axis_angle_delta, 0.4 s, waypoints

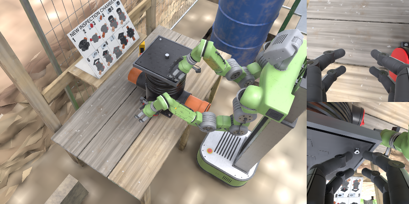R 496 232 453, 51 23 -83, -38 92 3, 16, tips 18 -16 147, 18 16 147, -18 15 146, -18 -15 147. L 589 415 205, 55 14 -82, 10 -99 -10, 45, tips 19 30 147, 18 -31 146, -18 -31 147, -18 31 147. Base. Camera 121 1011 1474, 30 -47 -83, -84 -54 0

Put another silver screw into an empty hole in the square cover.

right position: -0.5 -0.2 1.6; gripper: 2.0; thumb: 0.0 -0.2 0.0; index: 0.0 0.2 0.0; middle: 0.0 0.4 0.0; ring: 0.0 -0.3 0.0
left gripper: 4.6; thumb: 0.0 -0.1 0.0; index: 0.0 0.0 0.1; middle: 0.0 0.0 0.0; ring: 0.0 0.0 0.0
base: 0.0 0.0 0.0
